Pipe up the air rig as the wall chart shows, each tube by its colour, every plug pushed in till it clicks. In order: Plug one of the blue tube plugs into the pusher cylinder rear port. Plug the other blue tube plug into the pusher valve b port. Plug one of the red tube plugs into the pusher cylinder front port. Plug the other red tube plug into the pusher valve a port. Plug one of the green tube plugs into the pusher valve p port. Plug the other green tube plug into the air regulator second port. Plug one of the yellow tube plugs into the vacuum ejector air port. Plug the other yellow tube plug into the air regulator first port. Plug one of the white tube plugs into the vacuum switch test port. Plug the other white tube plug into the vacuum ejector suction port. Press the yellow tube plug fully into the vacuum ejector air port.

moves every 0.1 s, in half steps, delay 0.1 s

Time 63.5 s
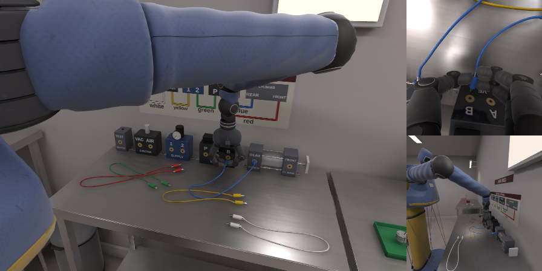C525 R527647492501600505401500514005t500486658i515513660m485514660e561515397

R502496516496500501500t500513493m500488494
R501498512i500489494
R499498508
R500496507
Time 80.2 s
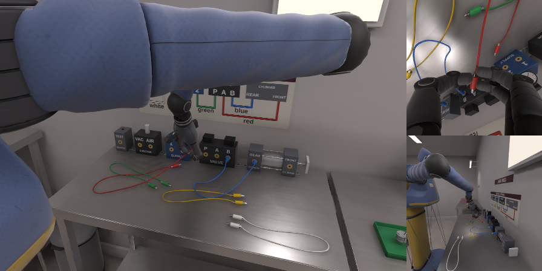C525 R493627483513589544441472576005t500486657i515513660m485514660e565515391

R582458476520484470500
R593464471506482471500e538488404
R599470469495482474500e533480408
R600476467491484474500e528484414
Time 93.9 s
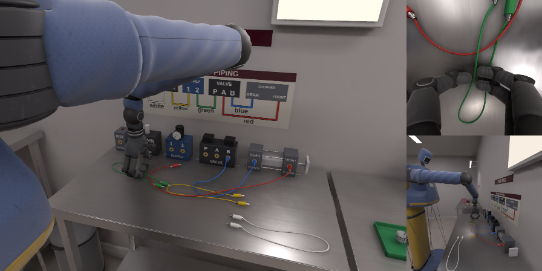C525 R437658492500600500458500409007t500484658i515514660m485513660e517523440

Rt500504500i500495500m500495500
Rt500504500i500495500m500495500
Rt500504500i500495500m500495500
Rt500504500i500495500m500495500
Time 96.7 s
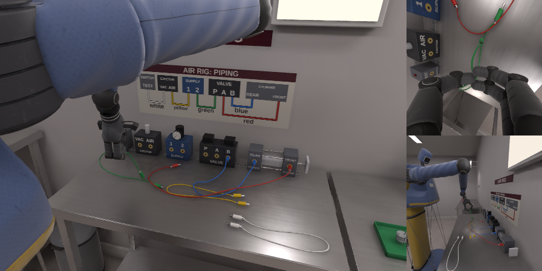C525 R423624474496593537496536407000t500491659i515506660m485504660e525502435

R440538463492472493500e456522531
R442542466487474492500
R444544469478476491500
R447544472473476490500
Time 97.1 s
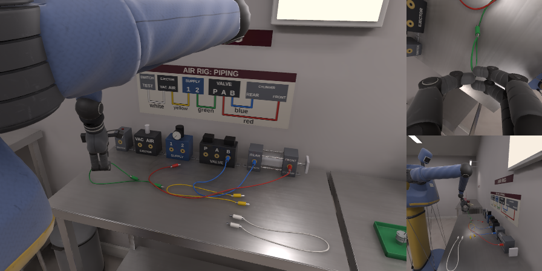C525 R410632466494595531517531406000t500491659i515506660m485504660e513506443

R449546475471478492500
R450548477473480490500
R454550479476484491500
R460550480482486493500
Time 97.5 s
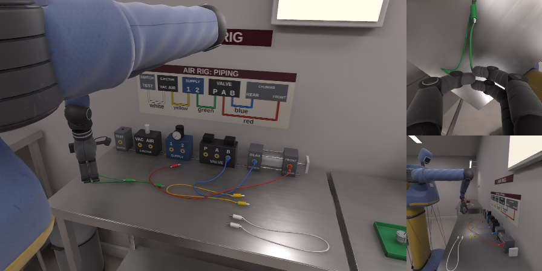C525 R400643460497599510534510407000t500491659i515506660m485504660e499513450

R468544484490490497500
R476536485496494498500e470524510
R484528489
R487522492
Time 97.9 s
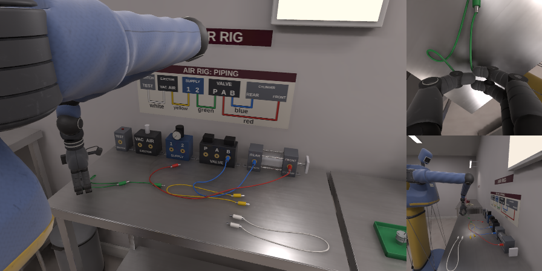C525 R393654456500600500542500409000t500491659i515506660m485504660e488520454

R489512496
R493506498
R496502498
hold
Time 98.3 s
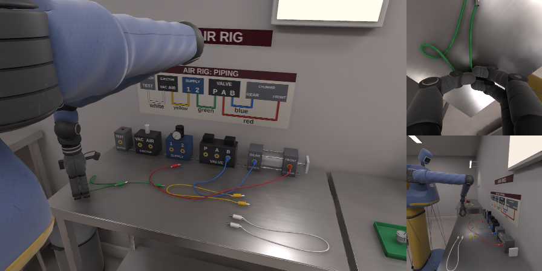C525 R391657455500600500542500409000t500491659i515506660m485504660e486523455

hold
hold
hold
R499500498
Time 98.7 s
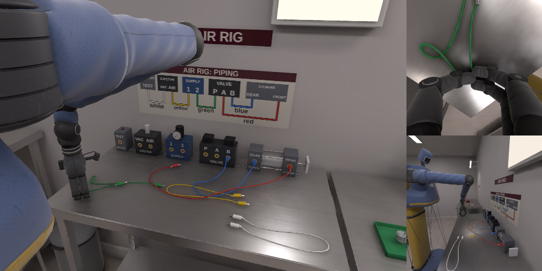C525 R391658455500600500542500409000t500491659i515506660m485504660e486523455

hold
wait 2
Rt500505496i500495497m500496497
Rt500498498i500504499m500505499
Rt500489499i500513499m500514500
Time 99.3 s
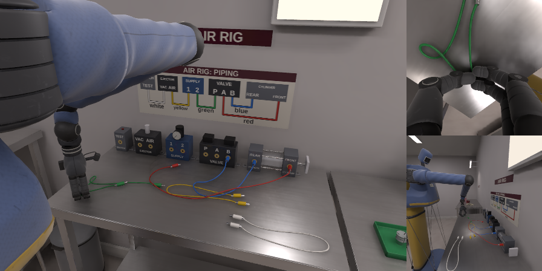C525 R391658455500600500542500409000t500491659i515506660m485504660e486523455

Rt500486501i500516500m500517501
Rt500488501m500514501
hold
Rt500498500
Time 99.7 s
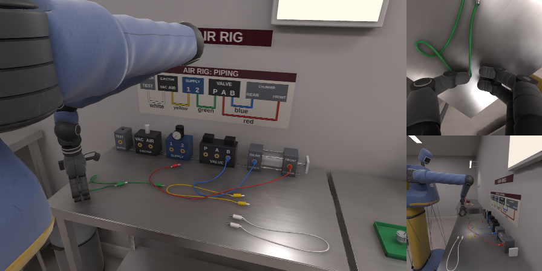C525 R391658455500600500542500409018t500479659i515520660m485519660e486523455

hold
hold
hold
R497492500
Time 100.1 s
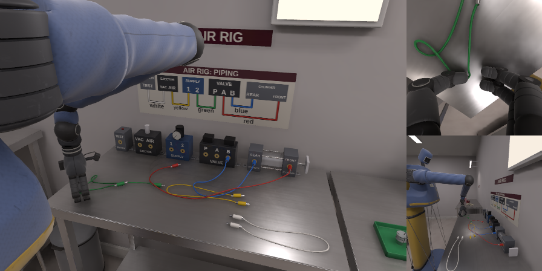C525 R391658455500600500542500409023t500476659i515522660m485522660e486523455

R497480500
R499470498
R498466497
R498474497
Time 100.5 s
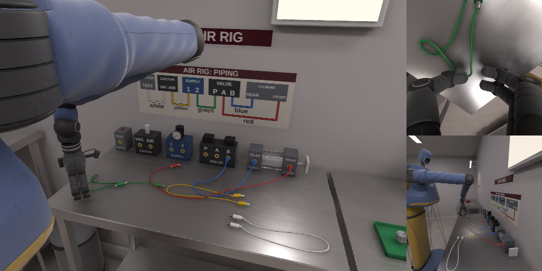C525 R391654456500600501542500409023t500476659i515522660m485522660e487521455

hold
hold
R497498500
hold
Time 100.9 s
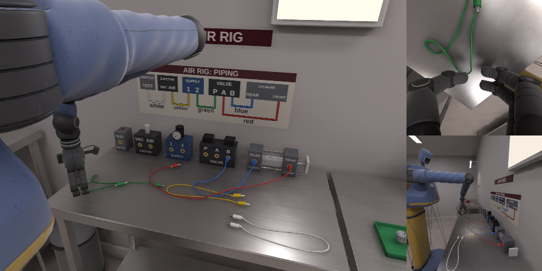C525 R391651455500600500542500409023t500476659i515522660m485522660e487519455

R497492500
R499482498
R504468502500504500500
R513456508503510500500
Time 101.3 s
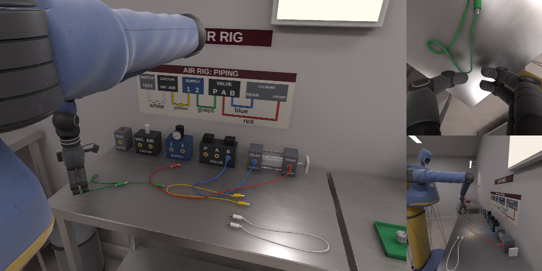C525 R392649455500600500542500409023t500476659i515522660m485522660e487517455

R524452512509518506500
R533456518519526508500
R541462522527534512500
R544468522534538515500e578488464
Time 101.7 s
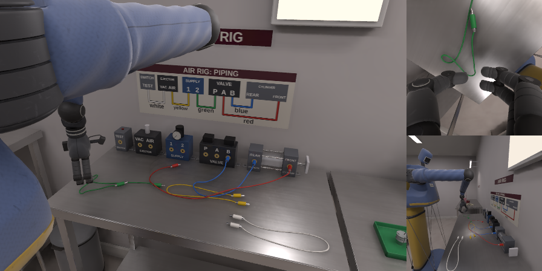C525 R398639459496599511526512404023t500476659i515522660m485522660e497512451

R544474522536540518500e580500460
R541478522537540520500
R542484523536542521500
R545486524532544523500
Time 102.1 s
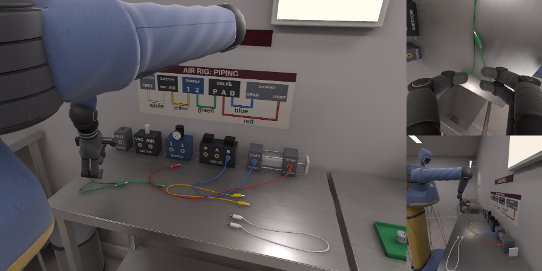C525 R408634466490592539493538408023t500477659i515522660m485522660e513511443

R546488525526546525500
R549490529519546526500
R547492530512548526500e559524456
R548492531505550526500
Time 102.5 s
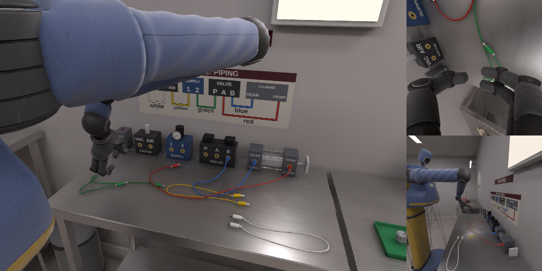C525 R419631472491582556455547424023t500477659i515522660m485522660e527518434

R547494533500550527500
R548498531499548528500
R547496530499548528500
R550498530500550530500e541514457
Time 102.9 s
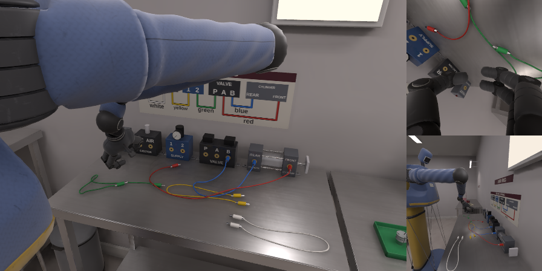C525 R431631480496581559421534448023t500477659i515522660m485522660e537522426

R548500531502550529500
R547502530502548529500
R548504531499548528500
R550506533496548528500
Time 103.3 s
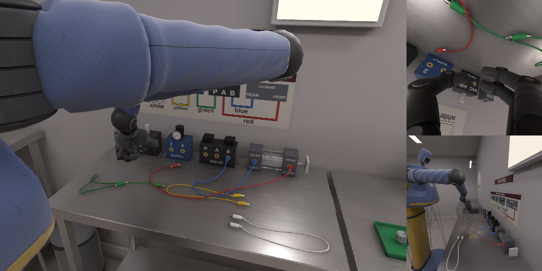C525 R442631487500580560402513482023t500477659i515522660m485522660e544525418

R547510533489546526500e516504481
R547510533480544523500
R544510532470544523500
R543512531463542520500
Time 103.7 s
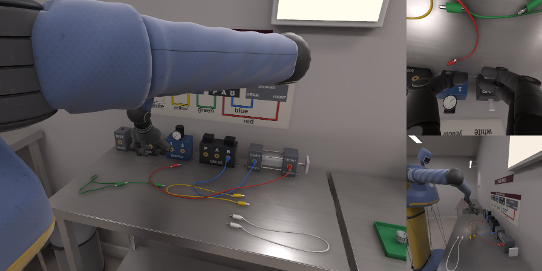C525 R454634494503587549402494517023t500477659i515522660m485522660e547526415

R543516531459540515500
R541520532458538514500
R537524530460536513500e465502536
R535528526463534508500e460500540
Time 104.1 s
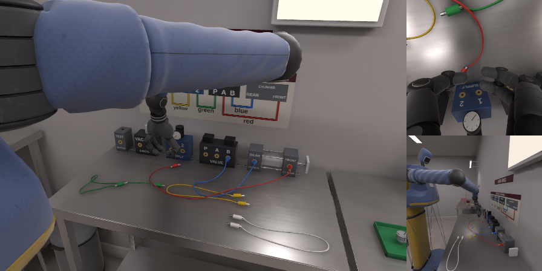C525 R463639500501598520413491548023t500477659i515522660m485522660e544526419

R527532520471530504500e460496537
R521534514480524503500e467496530
R514532509488518501500e476510521
R506526505496512501500e486520511
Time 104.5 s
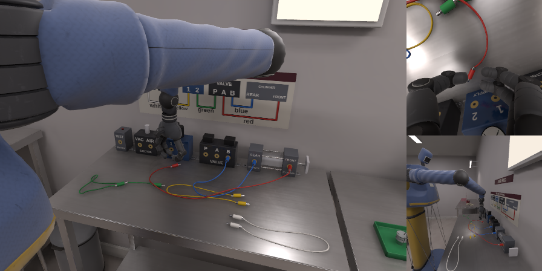C525 R469647504499600500425499566023t500477659i515522660m485522660e536525426

R504520502
R502514499
R499506498
R497500500
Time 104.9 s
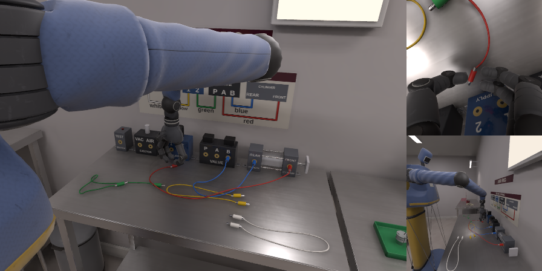C525 R470652505499600499428499569023t500477659i515522660m485522660e534528427

hold
hold
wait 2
R498508497
R498520497499500498500
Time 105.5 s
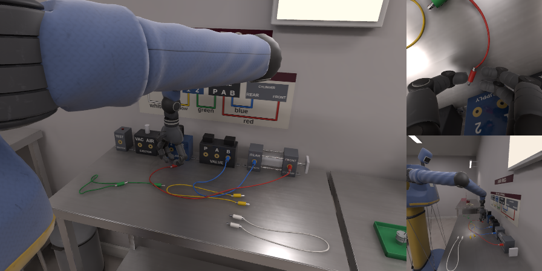C525 R470652505499600500428499569023t500477659i515522660m485522660e534528427

R498524497
R497518500
R496512498
R498508497
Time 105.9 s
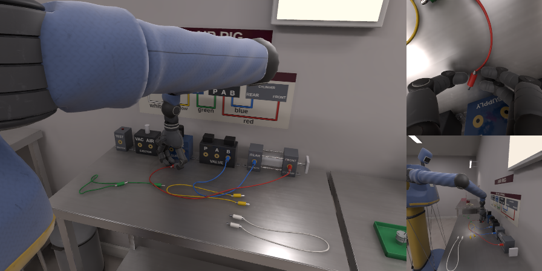C525 R471657505499600499428500569023t500477659i515522660m485522660e533531428

R499504498
R499504498
hold
Rm500500501
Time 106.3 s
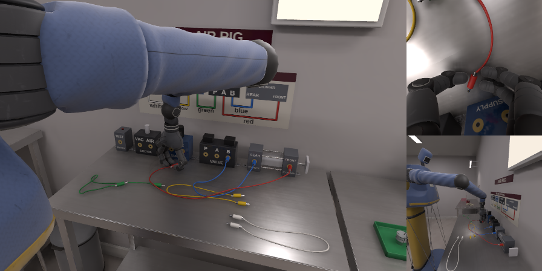C525 R470658505499600499427500569022t500477658i515522660m485522659e533531428

hold
Ri500500501
hold
Rm500500502
Rt500504501i500496501m500497502
Rt500505501m500496501
Ri500496500m500496500
